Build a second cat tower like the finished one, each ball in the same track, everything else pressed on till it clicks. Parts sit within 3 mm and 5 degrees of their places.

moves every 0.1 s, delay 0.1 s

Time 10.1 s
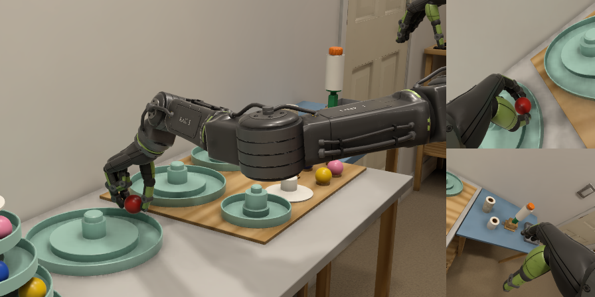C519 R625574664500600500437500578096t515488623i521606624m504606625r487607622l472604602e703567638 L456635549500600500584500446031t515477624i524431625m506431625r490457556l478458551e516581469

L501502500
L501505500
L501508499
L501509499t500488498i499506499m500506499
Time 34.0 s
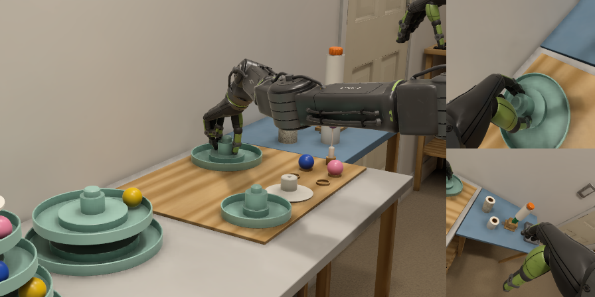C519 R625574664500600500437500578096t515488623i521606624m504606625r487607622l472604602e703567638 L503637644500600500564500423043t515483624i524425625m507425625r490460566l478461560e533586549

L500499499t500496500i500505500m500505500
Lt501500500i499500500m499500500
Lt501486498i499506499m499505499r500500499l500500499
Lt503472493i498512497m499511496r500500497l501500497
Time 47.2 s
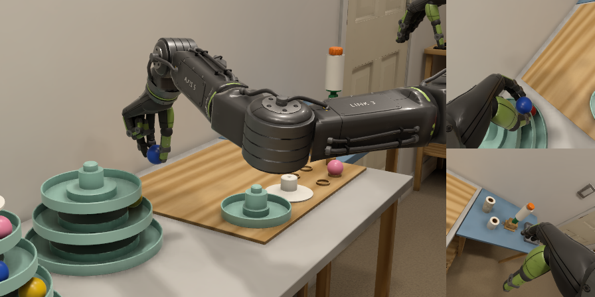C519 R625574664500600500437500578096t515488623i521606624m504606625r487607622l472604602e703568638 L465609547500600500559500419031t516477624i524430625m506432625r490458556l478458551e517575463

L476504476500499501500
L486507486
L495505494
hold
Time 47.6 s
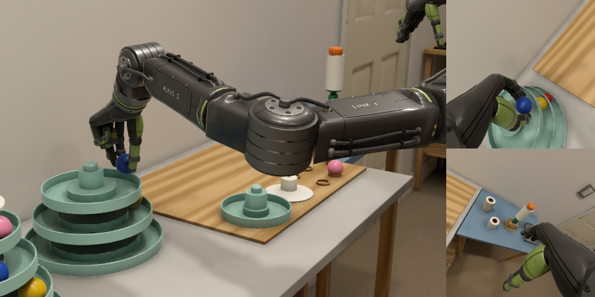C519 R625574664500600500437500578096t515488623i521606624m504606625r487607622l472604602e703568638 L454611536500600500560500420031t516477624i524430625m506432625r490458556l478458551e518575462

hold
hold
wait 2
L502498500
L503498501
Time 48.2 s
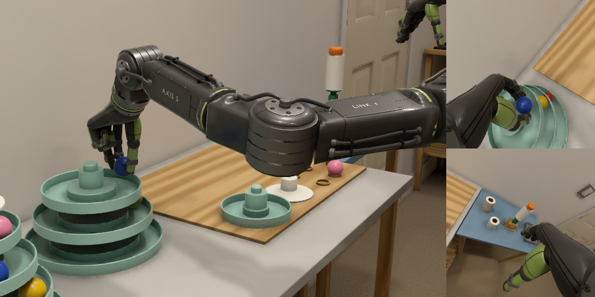C519 R625574664500600500437500578096t515488623i521606624m504606625r487607622l472604602e703568639 L453612536500600500560500420031t516477624i524430625m506432625r490458556l478458551e518576461

hold
hold
hold
L501501500
L501504500
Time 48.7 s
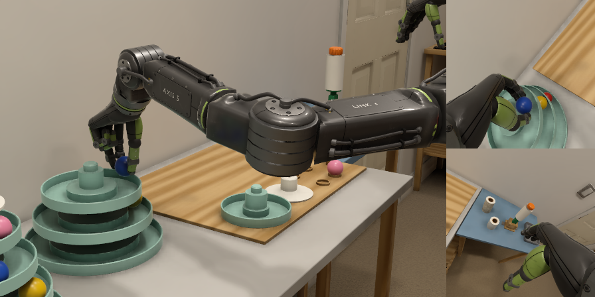C519 R625574664500600500437500578096t515488623i521606624m504606625r487607622l472604602e703568639 L454611536500600500560500420031t516477624i524430625m506432625r490458556l478458551e518576461

L501507500
L501508499t500488497i500506499m500506498
L501507499t500496500i500502500m500502500
L502505500t500501500i500499500m500499500
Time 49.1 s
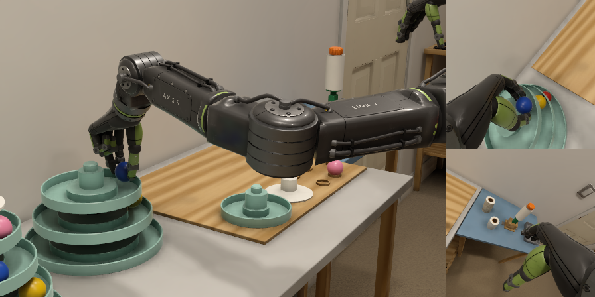C519 R625574664500600500437500578096t515488623i521606624m504606625r487607622l472604602e703568638 L454615536500600500560500420031t516477624i524430625m507431625r490458556l478458551e518576461

Lt500503500i499497500m500497500
Lt500505500i500495500m500495500
L501497499t500505500i500493500m500492500r500500503l500502504
L501494499t500503500i500496500m500494500r500501504l500501503
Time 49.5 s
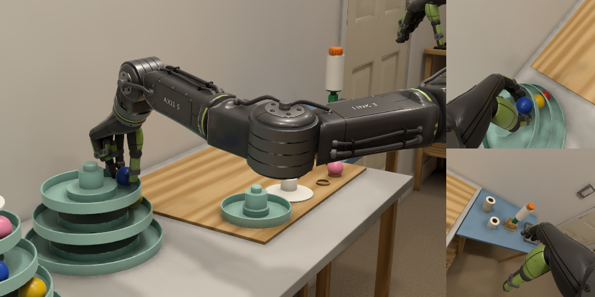C519 R625574664500600500437500578096t515488623i521606624m504606625r487607622l472604602e703568639 L454616536500600500560500420038t515481625i524427625m507428625r490458556l478458551e518576461

L503487500m500497500r500502507l501502506
L507481502r500500504
L518481506500499500500r500500504l500500503
L529485509t500505500i500495500m500495500r500500502l500500502
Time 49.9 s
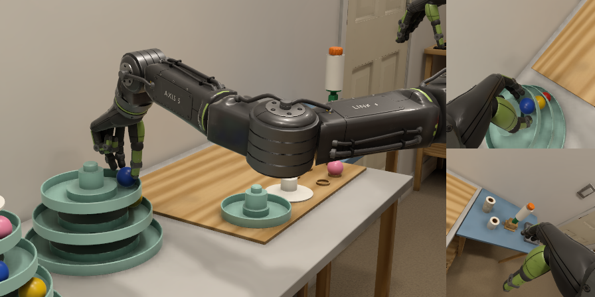C519 R625574664500600500437500578096t515488623i521606624m504606625r487607622l472604602e703568639 L455612537500600500560500420046t515483625i524423625m507423625r490459562l479461557e519576461

L539493513r500500502
L545502515500499500500r500500502
L547509516l501500501
L547513516500499499500r500501501
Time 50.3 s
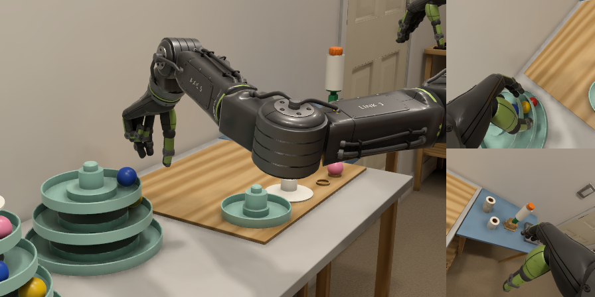C519 R625574664500600500437500578096t515488623i521606624m504606625r487607622l472604602e703568638 L471609542499600500561501421054t515488625i524418625m507418625r490459565l478461558e521575456

L546515516499499499500
L545515515499499500500
L545515515500499500500e497500503
L545516515e496500507
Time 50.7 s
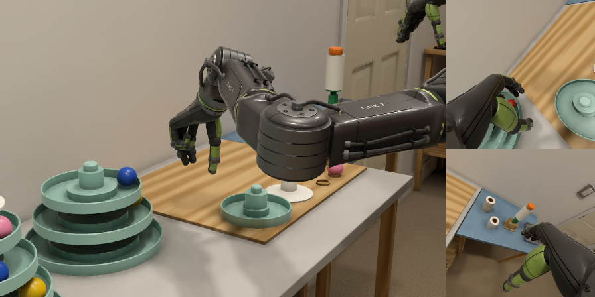C519 R625574664500600500437500578096t515488623i521606624m504606625r487607622l472604602e703568639 L491615549500600500562500422055t515488625i524418625m507418625r490460566l479461559e521575455

L543515516500499500500
L541515515500499500500
L532512511
L521508507
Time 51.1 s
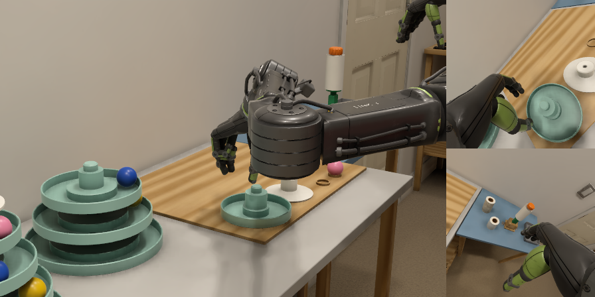C519 R625574664500600500437500578096t515488623i521606624m504606625r487607622l472604602e703567638 L510623556500600500563500423055t515488625i524418625m507418625r490460566l479461559e519577460

L511503503
hold
L500499499
hold
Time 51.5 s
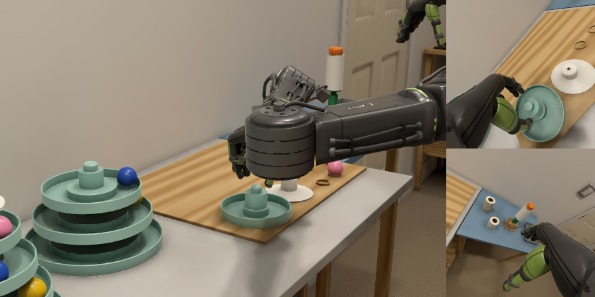C519 R625574664500600500437500578096t515488623i521606624m504606625r487607622l472604602e703567638 L516625558500600500563500423055t515488625i524418625m507418625r490460566l479461559e518578462

hold
hold
L500499499500499500500
L500500499
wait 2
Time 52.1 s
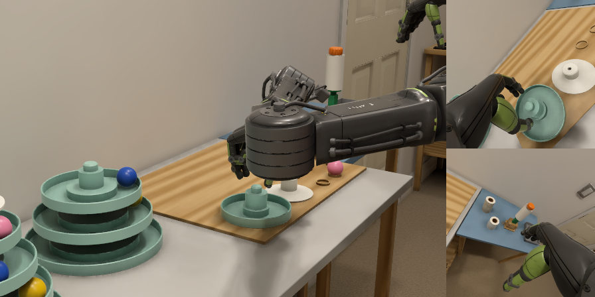C519 R625574664500600500437500578096t515488623i521606624m504606625r487607622l472604602e703567638 L516625558500600500564500423055t515488625i524418625m507418625r490460566l479461559e518578462

hold
L501504500
L502510501
L502515502
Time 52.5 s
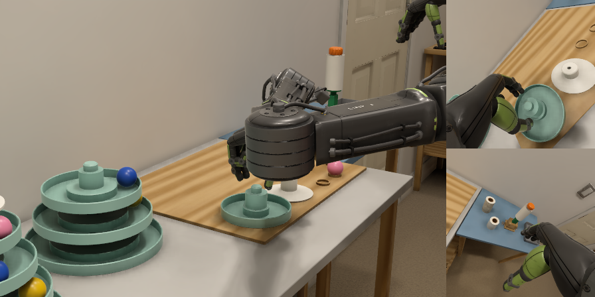C519 R625574664500600500437500578096t515488623i521606624m504606625r487607622l472604602e703567638 L516627558500600500564500423055t515488625i524418625m507418625r490460566l479461559e518578462

L501518501t500495500i500505500m500505500
L501518500
L501516499t500495500i500505500m500505500
L500510499t500496500i500505500m500505500
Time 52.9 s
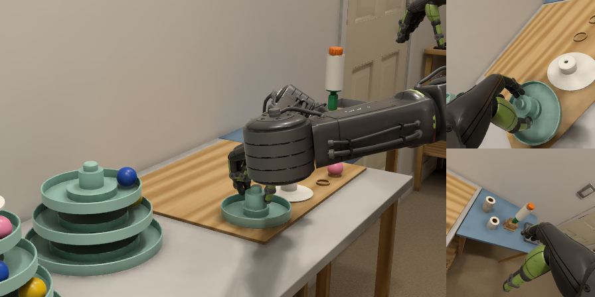C519 R625574664500600500437500578096t515488623i521606624m504606625r487607622l472604602e703567638 L517635559500600500564500423047t515484625i524422625m507422625r490460566l479461559e518581463

L500505499t500496500i500505500m500505500
L501502500t500496500i500505500m500505500
Lt500501500i500502500m500505500
Lt500494499i500503500m500503499
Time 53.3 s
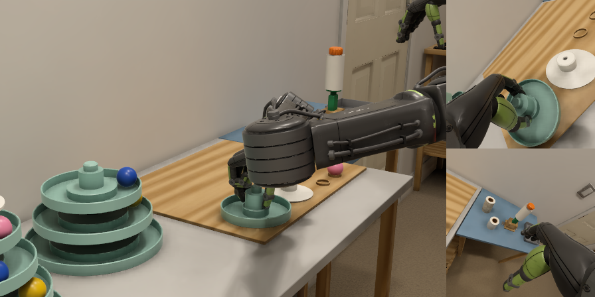C519 R625574664500600500437500578096t515488623i521606624m504606625r487607622l472604602e703567638 L516637559500600500564500423040t515482625i524427625m507427626r490460566l479461559e518581463

Lt501479495i499509498m499508497r500500498l500500498
Lt502471492i499512497m499511496r500500497
L500497499t502473493l501500497
L500488499t503473493i499514497m500512496r500500497
L498477498m500513496r500500497l501500498
